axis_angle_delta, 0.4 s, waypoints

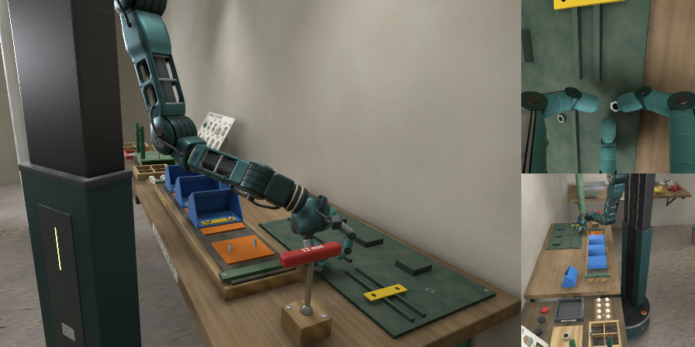R 112 -517 873, 18 -41 -89, -37 81 -45, 25, tips 0 -20 136, 18 10 137, -18 10 136. Base. Camera -544 -682 1242, 85 45 -26, 48 -88 4

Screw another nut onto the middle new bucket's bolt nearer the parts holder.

position: 0.1 -0.2 -1.3; rotation: 0.24 -0.19 -0.95 0.2; gripper: 2.5; thumb: 0.0 0.0 0.0; index: -0.1 0.0 0.0; middle: 0.1 0.0 0.0
base: 0.0 0.0 0.0
